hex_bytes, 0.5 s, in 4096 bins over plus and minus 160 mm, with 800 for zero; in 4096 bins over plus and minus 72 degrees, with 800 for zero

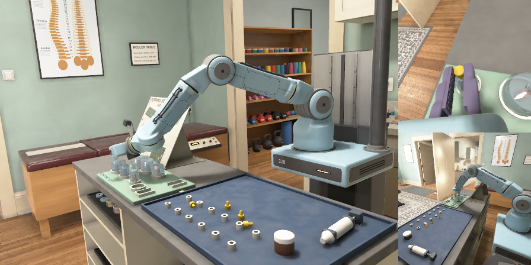R -325 281 1181, -76 37 53, 58 1 82, 14. Base. Camera 373, -1 18 98, 100 6 0

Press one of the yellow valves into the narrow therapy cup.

83380D7E5800800800AB3800800800
